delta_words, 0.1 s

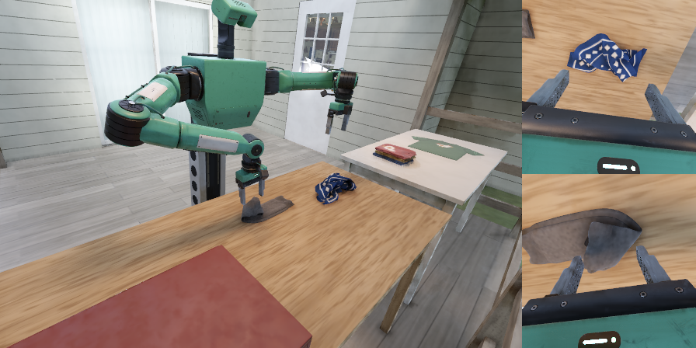R 3 504 831, 7 99 7, -77 10 -63, 76. L 358 300 1115, -1 100 0, 76 1 65, 110. Base. Camera 1391, 3 44 90, 100 -7 0

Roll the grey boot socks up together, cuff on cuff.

R left 3 down 2 cw 2 L right 0 B500500500
